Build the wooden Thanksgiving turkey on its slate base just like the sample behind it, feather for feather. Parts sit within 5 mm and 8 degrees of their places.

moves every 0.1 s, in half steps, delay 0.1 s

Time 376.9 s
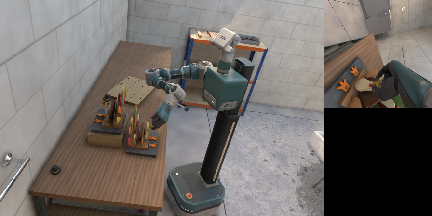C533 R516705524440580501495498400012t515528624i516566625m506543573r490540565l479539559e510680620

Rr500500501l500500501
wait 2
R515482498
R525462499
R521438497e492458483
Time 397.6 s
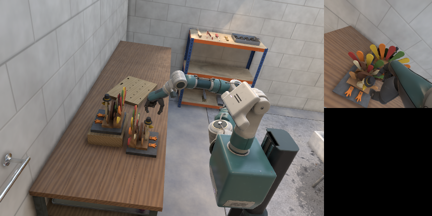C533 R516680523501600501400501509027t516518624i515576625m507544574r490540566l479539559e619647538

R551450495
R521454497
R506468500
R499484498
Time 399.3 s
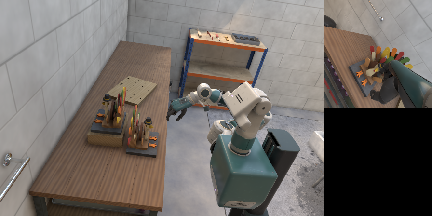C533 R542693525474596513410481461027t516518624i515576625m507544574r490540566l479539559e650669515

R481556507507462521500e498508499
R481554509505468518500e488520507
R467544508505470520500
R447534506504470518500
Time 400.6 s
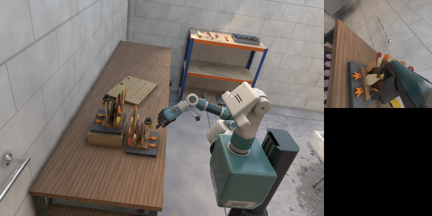C533 R526708528449586504438466429027t516518624i515576625m507544574r490540566l479539559e640684521

R481500501
R484500500
R486500498
R488498499
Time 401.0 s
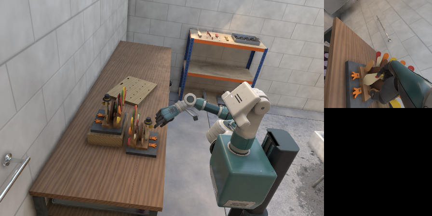C533 R523708528449586503438466429027t516518624i515576625m507544574r490540566l479539559e638683523

R488498499
R490500499
R492500498
Rt499500500
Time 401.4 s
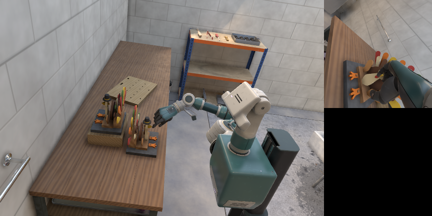C533 R521708529449586503438466429027t516518624i515576625m507544574r490540566l479539559e636683525

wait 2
Ri499501501
R501500498
R503500497
R507500498i499502500
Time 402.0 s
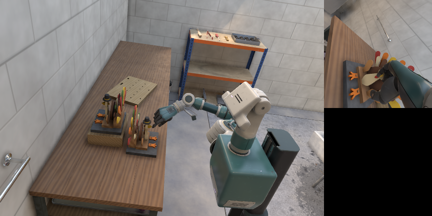C533 R521708528449586503438466429027t515518624i515575626m507544574r490540566l479539559e636683525

R511500497
R518500496i500500499
R524500496
R530496496
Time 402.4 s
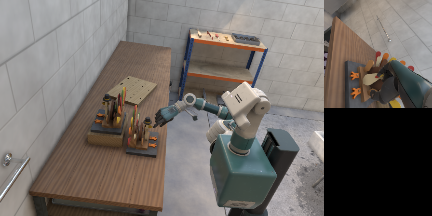C533 R524708528449586504438466429027t515518624i514577625m507544574r490540566l479539559e639684522

R538484496
R543470495
R536450497
R524434496e507492496
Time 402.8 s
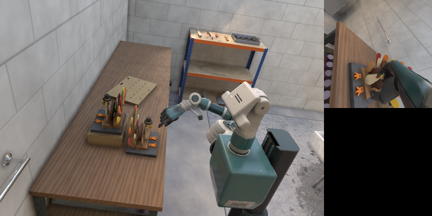C533 R531705528449586504438466429027t515518624i515576625m507544574r490540566l479539559e643684518

R513430497
R507438498
R501462498
hold
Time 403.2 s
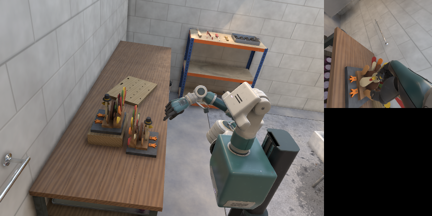C533 R535692528449586504438466429027t515518624i515576625m507544574r490540566l479539559e645681518

hold
hold
hold
hold
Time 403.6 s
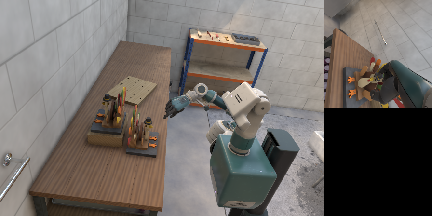C533 R535690528449586504438466429027t515518624i515576625m507544574r490540566l479539559e644680519

hold
hold
hold
R499500498
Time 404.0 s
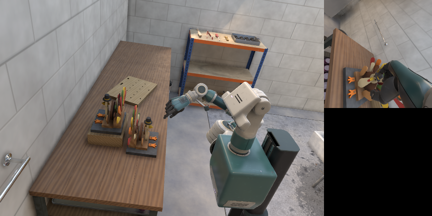C533 R535690528449586504438466429027t515518624i515576625m507544574r490540566l479539559e644680518

hold
hold
hold
hold
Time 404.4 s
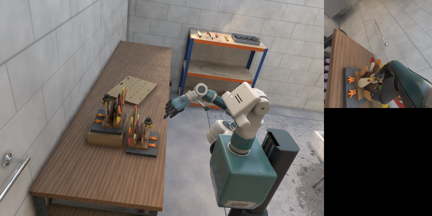C533 R535690528449586504438466429027t515518624i515576625m507544574r490540566l479539559e644680518

done
